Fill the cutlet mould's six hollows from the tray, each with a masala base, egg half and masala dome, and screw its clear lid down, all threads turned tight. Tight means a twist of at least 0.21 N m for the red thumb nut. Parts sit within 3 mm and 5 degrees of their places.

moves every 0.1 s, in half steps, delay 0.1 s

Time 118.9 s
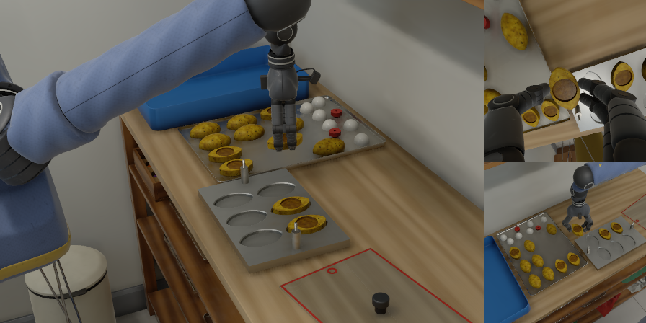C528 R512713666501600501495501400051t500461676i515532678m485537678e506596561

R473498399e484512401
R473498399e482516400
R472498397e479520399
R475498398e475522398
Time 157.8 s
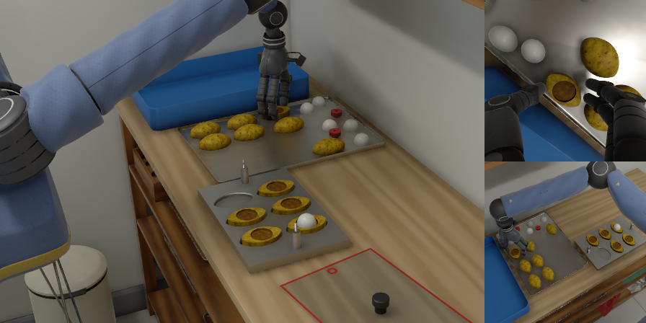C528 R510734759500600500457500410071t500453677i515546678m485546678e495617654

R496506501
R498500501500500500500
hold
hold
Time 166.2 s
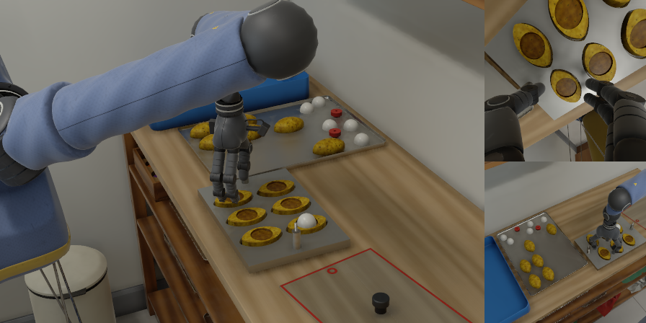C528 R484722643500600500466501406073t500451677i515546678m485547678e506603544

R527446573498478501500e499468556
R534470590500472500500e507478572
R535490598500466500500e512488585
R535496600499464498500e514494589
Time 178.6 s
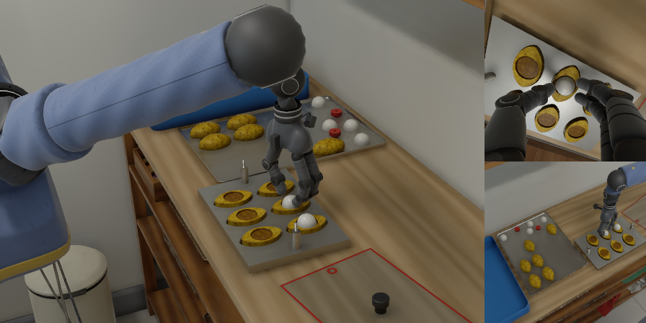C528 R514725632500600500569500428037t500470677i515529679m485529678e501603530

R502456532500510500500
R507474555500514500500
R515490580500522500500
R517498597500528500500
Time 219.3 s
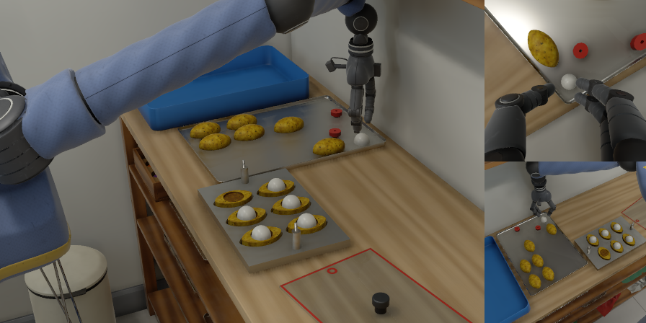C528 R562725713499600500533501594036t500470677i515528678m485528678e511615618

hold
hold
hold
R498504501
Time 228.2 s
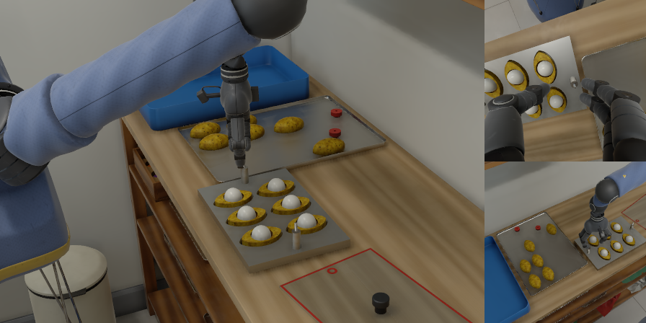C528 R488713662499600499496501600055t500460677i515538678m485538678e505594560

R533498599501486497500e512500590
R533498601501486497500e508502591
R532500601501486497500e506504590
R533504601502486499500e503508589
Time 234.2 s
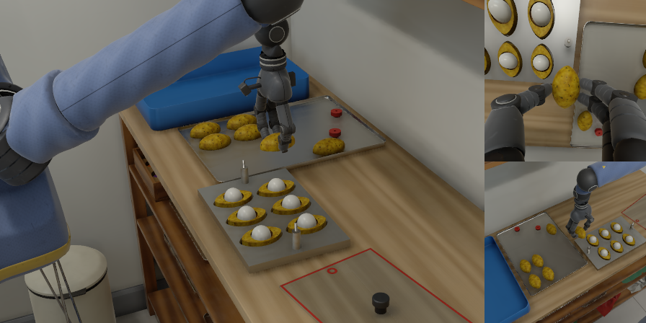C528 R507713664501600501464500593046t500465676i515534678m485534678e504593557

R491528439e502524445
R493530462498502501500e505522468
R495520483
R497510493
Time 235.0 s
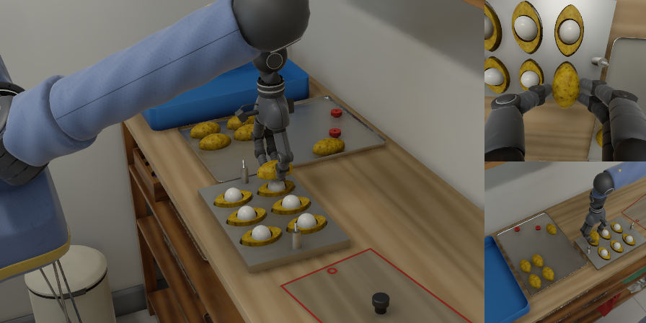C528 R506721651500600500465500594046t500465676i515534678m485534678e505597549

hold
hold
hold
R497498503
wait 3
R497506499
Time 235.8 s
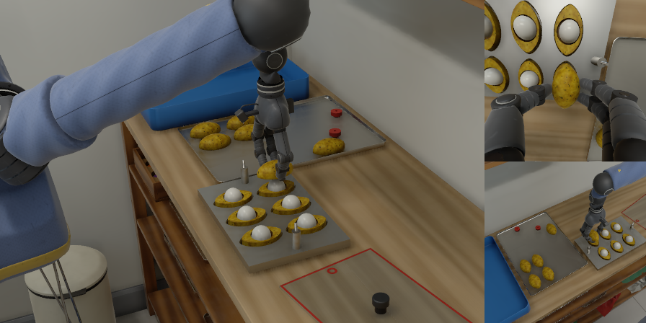C528 R506721651500600500465500594046t500465676i515534678m485534678e505597549

R497518499
R497524499
R498524501
R496518501
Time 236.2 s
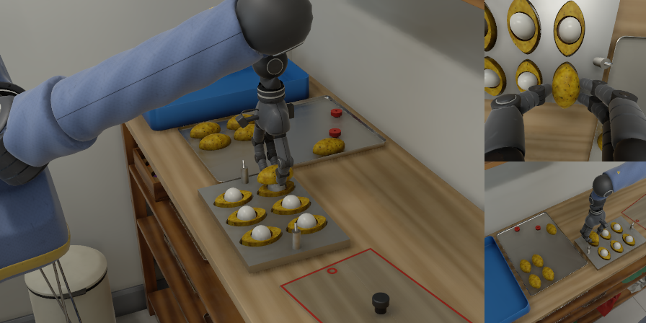C528 R506725651500600500465500594046t500465676i515534678m485534678e507600550

R496514501
hold
R497500499
hold
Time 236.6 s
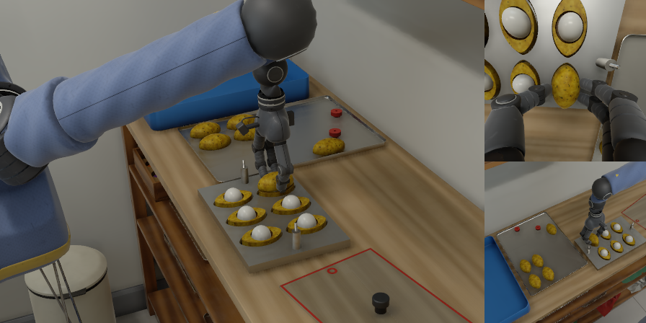C528 R506728651500600500465500594046t500465676i515534678m485534678e507602550

hold
Rt500504499i500497499m500497499
Rt500501500i500499500m500499500
Rt500499500i500501500m500501500
Rt500498500i500502500m500502500
Rt500497500i500504500m500504500
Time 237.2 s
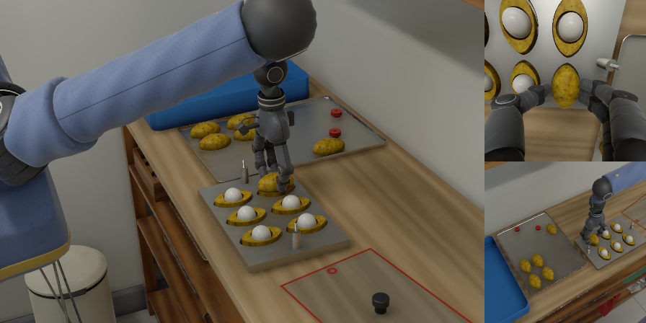C528 R506728651500600500465500594049t500464677i515535678m485535678e507602550

Rt500497500
Rt500497500
hold
R498496501
R496486501
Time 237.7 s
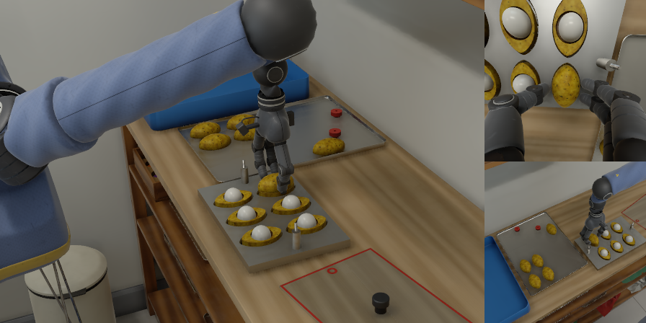C528 R506728651500600500465500594055t500461677i515538678m485538678e507602550

R496474501e491488495
R499458503500496500500e486478493
R500450506500490500500
R505458513500480500500
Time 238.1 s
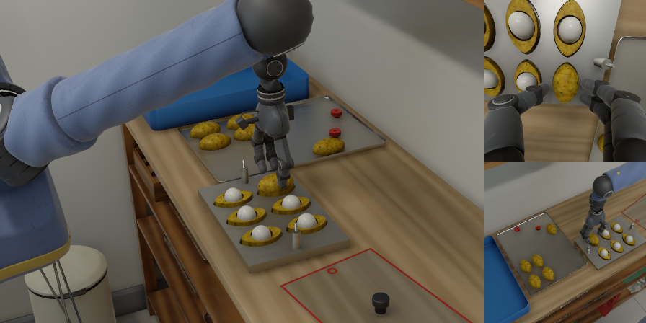C528 R506723651500600500464500593055t500460677i515538678m485538678e505599550

R510476520500470500500
R513488523500464500500
R511496523499464498500e501492523
R511498523499464498500e501492525
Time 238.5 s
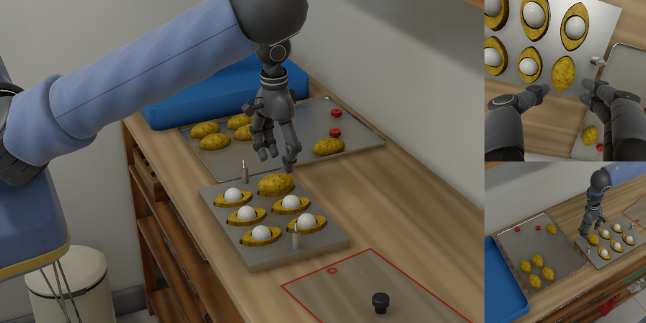C528 R508717655500600500445500584055t500460677i515538678m485538678e504596552

R511498522500464500500e503496523
R511498522500464500500
R511498522499464498500
R511498523499464498500
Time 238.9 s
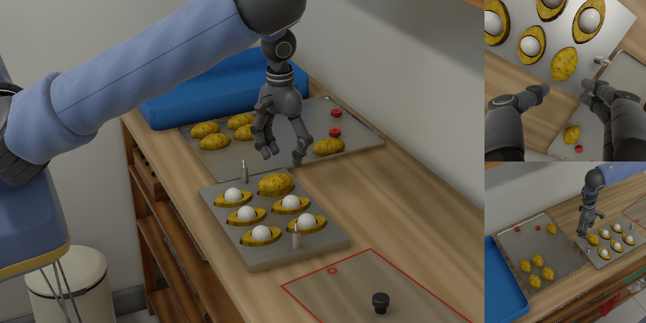C528 R511718660500600500422500563055t500460677i515538678m485538678e504593559

R511500523500464500500
R511500522500464500500
R511500522502464499500e502498521
R511498522502464499500e500494522
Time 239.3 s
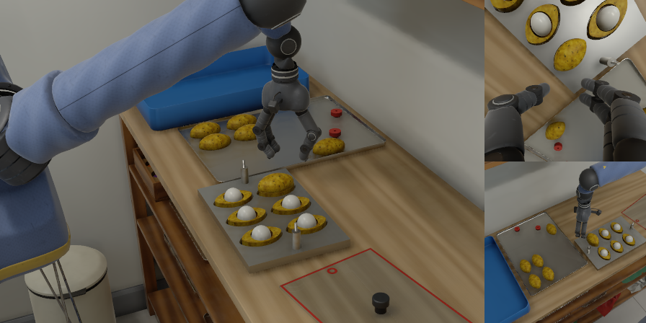C528 R515718665500600500408500539055t500460677i515538678m485538678e505592564

R511498522499464498500e503498523
R511498523499464498500e511516517
R511500522500466500500e517530510
R511500522500466500500e514522514
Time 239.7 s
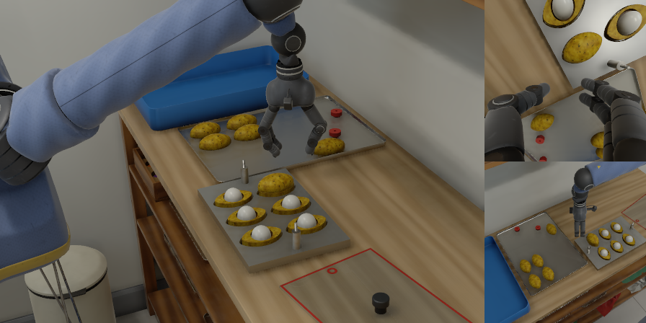C528 R517718670500600500401500512055t500460677i515538678m485538678e506594569

R511498523502464499500e506506519
R510498524501464497500
R511498522499464498500
R511500522500464500500
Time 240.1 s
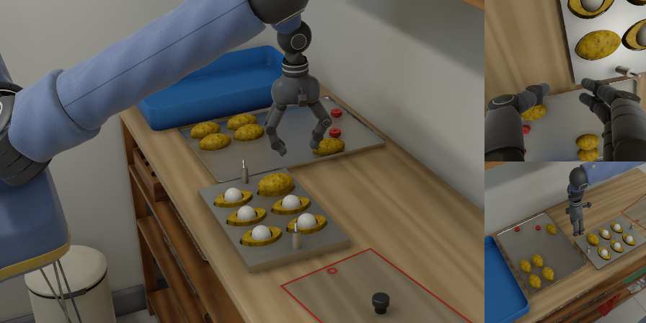C528 R520719675500600500401500485055t500460677i515538678m485538678e507594574

R511500522500464500500
R511500522499464498500
R511498522499464498500
R511498522502464499500e507512517
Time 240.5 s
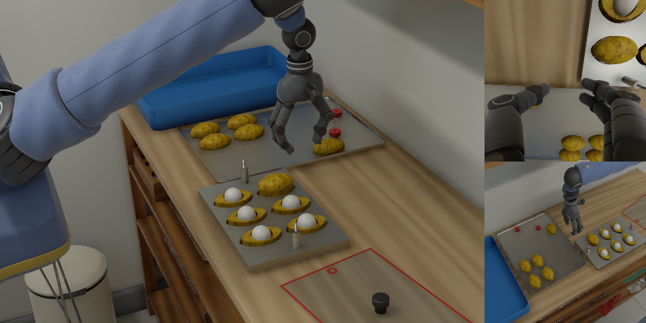C528 R523720679500600499409500458055t500460677i515538678m485538678e506593580

R511498522502464499500e513524512
R513500521500466500500e511520517
R511500523500464500500
R511500523499464498500
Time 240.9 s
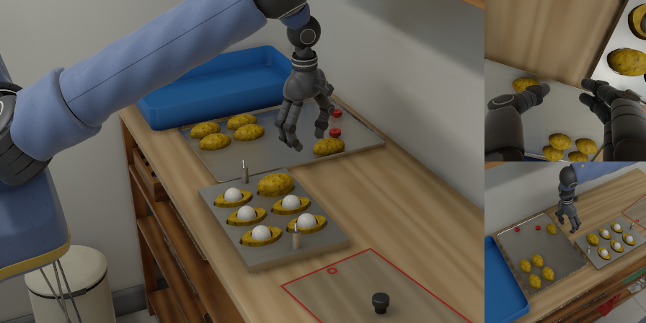C528 R526720684499600500424499435055t500460677i515538678m485538678e508595584

R511498522499464498500
R509498522502464499500
R511500522502466499500
R512500519499466498500e505512524
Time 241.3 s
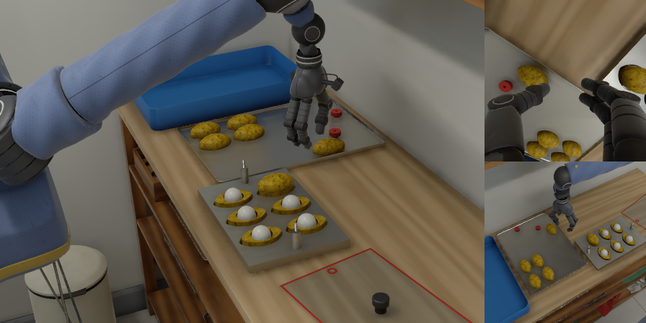C528 R529720689500600500445500416055t500460677i515538678m485538678e507594589

R511498522499464498500e510522520
R511500523500464500500e508518520
R511502522500464500500
R511500522499464498500
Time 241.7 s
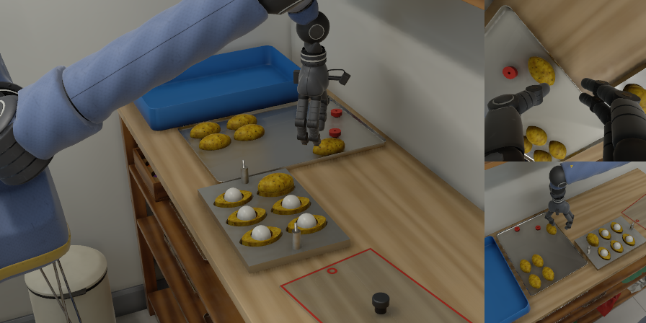C528 R533721694499600500470500405055t500460677i515538678m485538678e508596594

R511500523501464497500
R511500522502464499500e504516522
R511500522500464500500e512528519
R511502523500464500500e508522525
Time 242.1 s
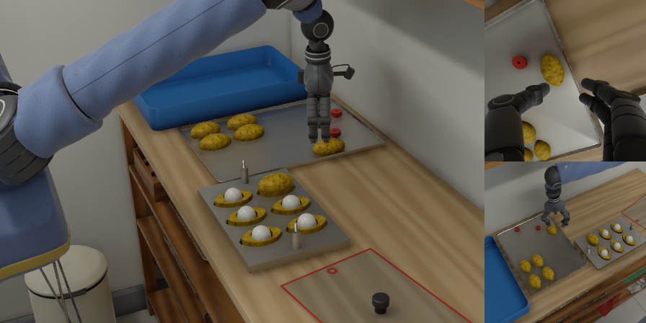C528 R535722698500600500497500400055t500460677i515538678m485538678e508598599

R511504523500464500500
R510506524499466498500
R511508523499468498500
R509508518500478500500
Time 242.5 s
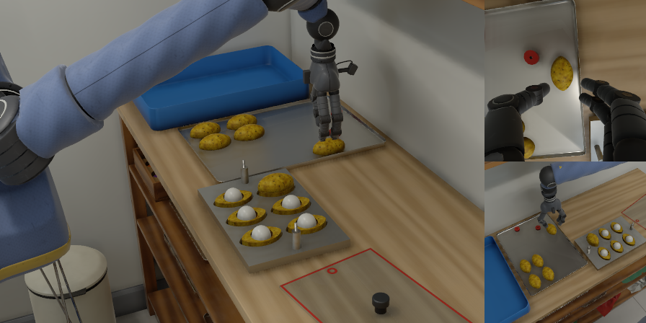C528 R539723704500600500524500403055t500460677i515538678m485538678e507599605

R504504509502492499500
R499502503502498499500
hold
hold
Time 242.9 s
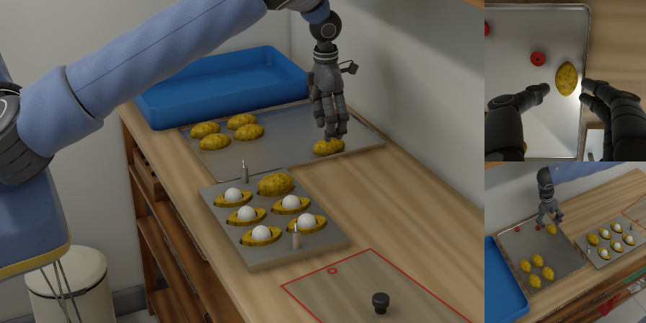C528 R540725705499600500531500405055t500460677i515538678m485538678e507600606

hold
R501506502499500498500
R503516501e514530503
R503528501e523550499
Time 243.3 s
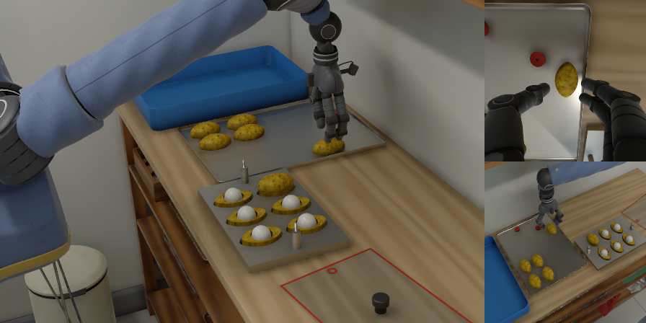C528 R540727706500600500531500405055t500460677i515538678m485538678e508602607

R503536501e520548503
R501530502
R495518504
R494510507
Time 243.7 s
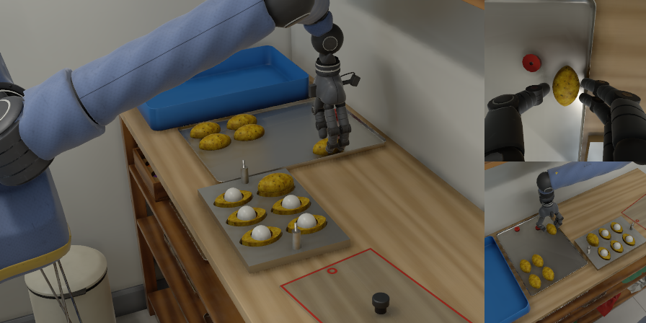C528 R541734706500600500531500405055t500460677i515538678m485538678e511608607

R495506509
R496504506
R498504505
R497502503
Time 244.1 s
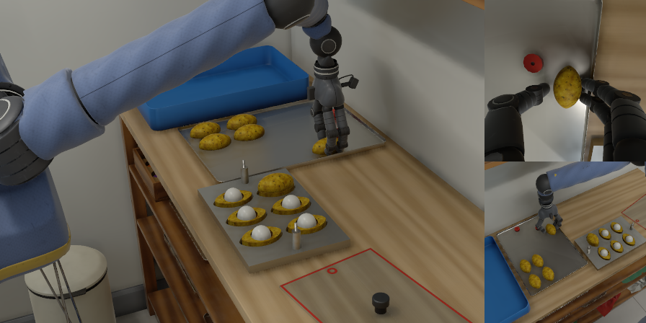C528 R540735707500600500531500405055t500460677i515538678m485538678e511609608

hold
hold
hold
Rt500505500i500495500m500495500
hold
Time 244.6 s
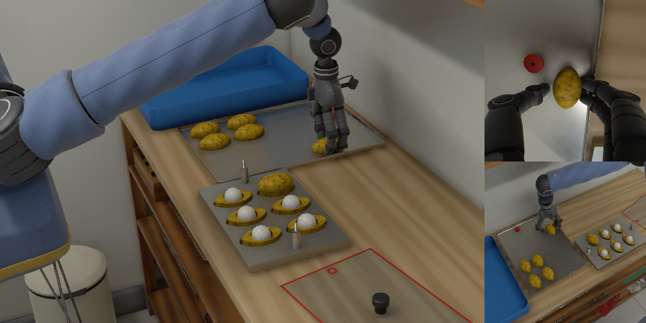C528 R540736707500600500531500405054t500461677i515538678m485538678e511609608

Rt500505500m500495500
Rt500501500i500500501m500499500
Rt500503499i500498499m500498499
Rt500505499i500496499m500496499
R498494501
R498484501t500505499
R497466497m500496499
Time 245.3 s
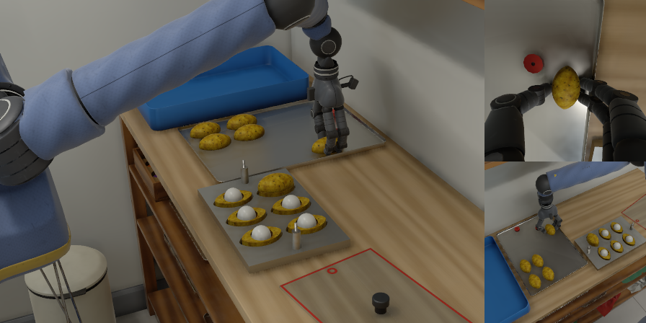C528 R540735707500600500531500405047t500465677i515534678m485534678e511609608

R493446494
R488438481
R483444464
R476460441
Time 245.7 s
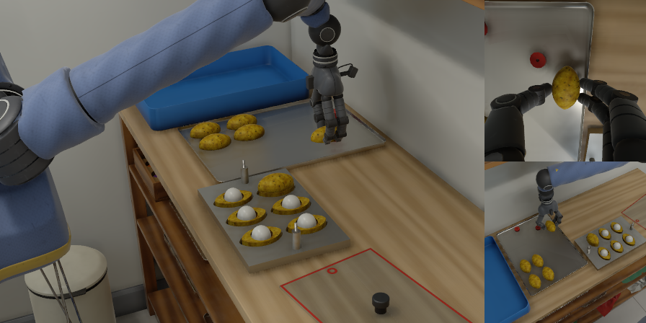C528 R539726705500600500531500405047t500465676i515534678m485534678e509604604

R469476422500498500500
R464488409e501486411
R462490403499498503500e499488410
R460490404e497492406
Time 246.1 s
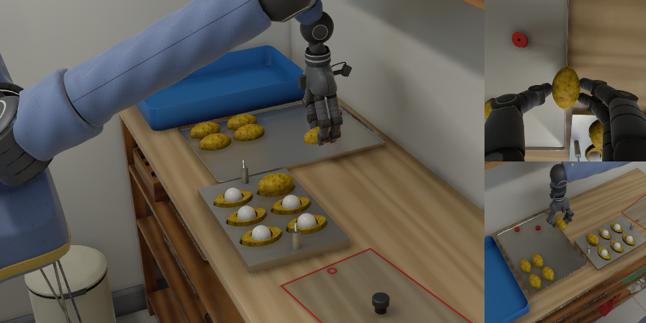C528 R533720686501600501532500405047t500465676i515534678m485534678e509598581

R460492404498498501500
R461494401
R461494401
R462494403499498503500
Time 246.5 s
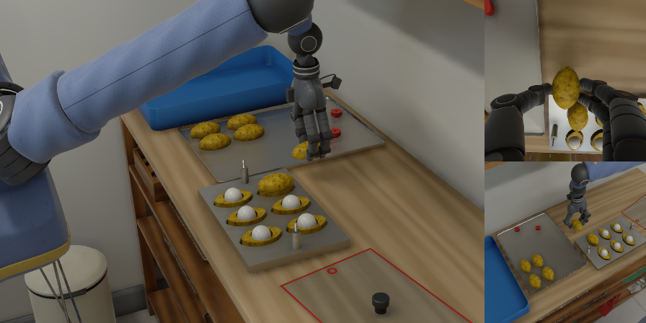C528 R525719665501600501533500406047t500465676i515534678m485534678e507597559

R462496403e481506404
R463496407498498501500e477506410
R463498413e479512414
R469502426e482518428
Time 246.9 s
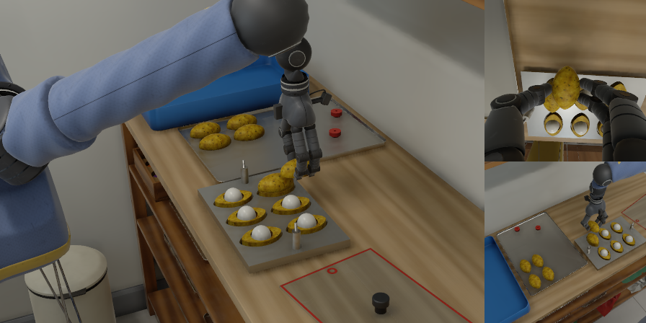C528 R517719644501600501535500406047t500465676i515534678m485534678e502599538

R479506446e488516449
R485506467
R492504486
R496502495
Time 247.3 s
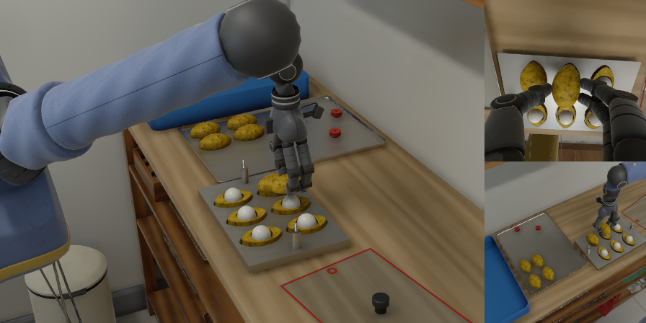C528 R513720633501600500535500406047t500465676i515534678m485534678e500601530

R497500499
hold
hold
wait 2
R498506501500498500500
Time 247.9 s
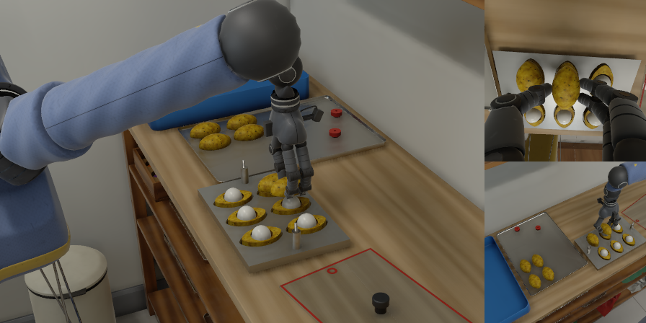C528 R513721632500600500535500406047t500465676i515534678m485534678e500601530

R500518500
R500524500500498500500
R498522501
R498518501
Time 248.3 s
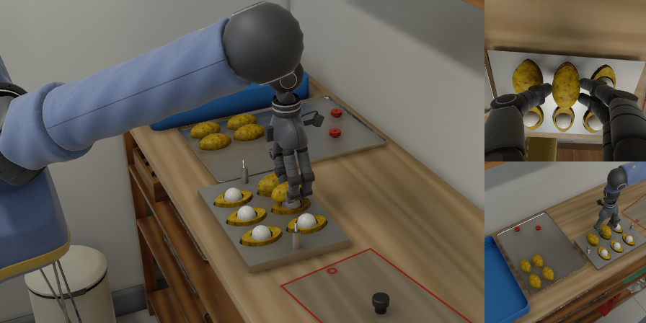C528 R513725632500600500536500407047t500465676i515534678m485534678e502604531

R498514501
R498506501
hold
hold
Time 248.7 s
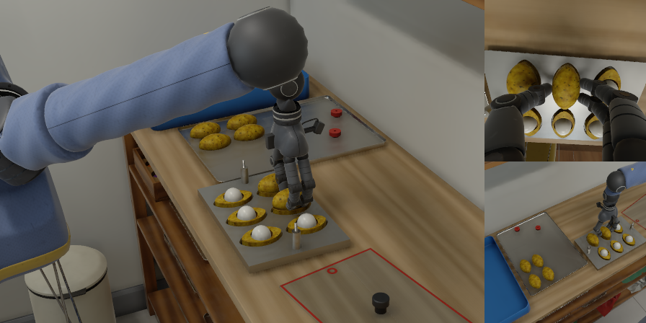C528 R513728632500600500536500407047t500465676i515534678m485534678e503605531

Rm500497500
Rt500501500i500499500m500499500
Rt500499500i500501500m500501500
Rt500498500i500502500m500502500
Rt500496500i500504500m500504500
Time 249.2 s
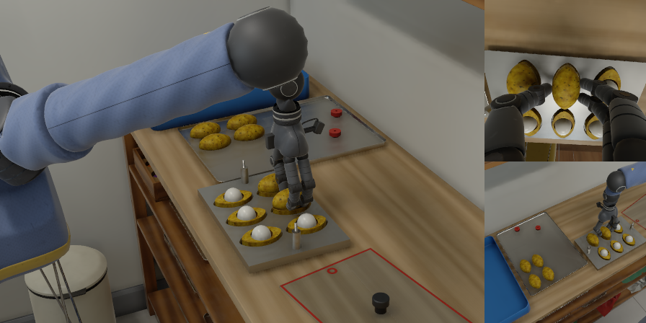C528 R513728632500600500536500407049t500464677i515535678m485535678e503605531

R496498501t500494500i500506500m500505500
hold
Rm500503500
hold
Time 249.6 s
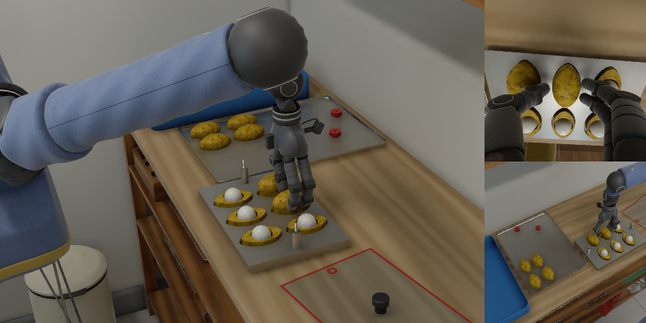C528 R513728632500600500536500407059t500458677i515540678m485540678e503605531

hold
R497494499
R498486501
R496474501
R493452509e487476499
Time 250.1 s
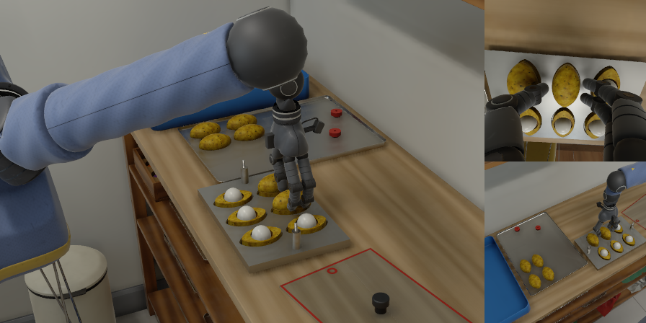C528 R513727632500600500536500407060t500458677i515541678m485540678e502604530

R488436520e486466508
R479438539500504500500e493466526
R469454557500508500500e502470549
R460474578498510501500e513474570
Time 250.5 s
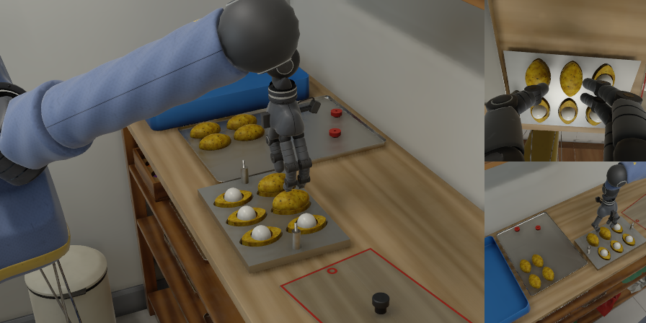C528 R510715638500600500534500406060t500458677i515541678m485540678e500596537

R453488594500512500500e518480590
R449496600501514502500e519486596
R447498599501516502500e517490597
R447498600502516499500e513494598
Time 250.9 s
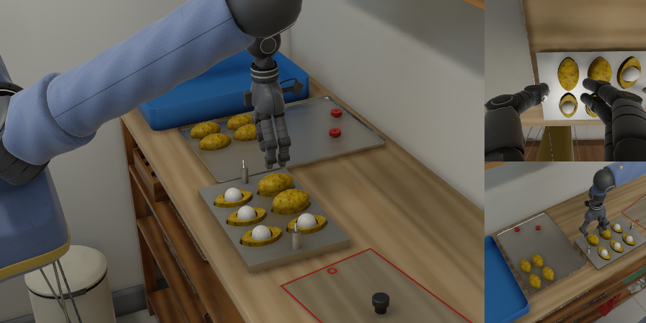C528 R502713656500600499526499404060t500458677i515541678m485540678e502592553

R447498600502514499500e510496597
R447502600503514501500e507500600
R448506598503514501500e506504601
R448510598503514501500e504510602
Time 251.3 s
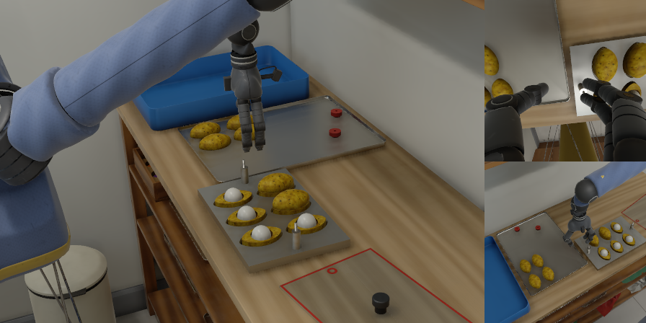C528 R489714680500600499514499401060t500458677i515541678m485540678e504589582

R448514598502514499500e502514603
R449520600502514499500e498518604
R450522597500514500500e496522603
R453522592501512502500e493524597
